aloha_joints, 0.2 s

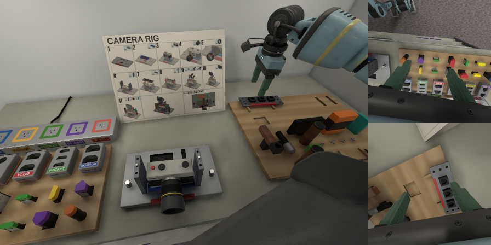R joints 118 69 -78 82 -91 99 -48, 525 -508 139, 1 2 -100, 88 -48 0, 80. L joints 154 62 -93 125 -61 103 -139, 367 272 270, 0 0 -100, 42 91 0, 70. Torso joints 366. Base. Head -27 47. Camera 200 -36 468, 61 -31 -73, -45 -89 0
[2.685, 1.084, -1.620, 2.188, -1.064, 1.791, -2.425, 0.63, 2.059, 1.198, -1.368, 1.434, -1.594, 1.721, -0.837, 0.73, 0.366, 0.000, 0.000, 0.000, -0.465, 0.812]

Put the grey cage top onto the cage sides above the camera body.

[2.687, 1.083, -1.619, 2.187, -1.062, 1.793, -2.425, 0.63, 2.061, 1.207, -1.436, 1.293, -1.599, 1.646, -1.065, 0.73, 0.365, 0.000, 0.000, 0.000, -0.466, 0.812]
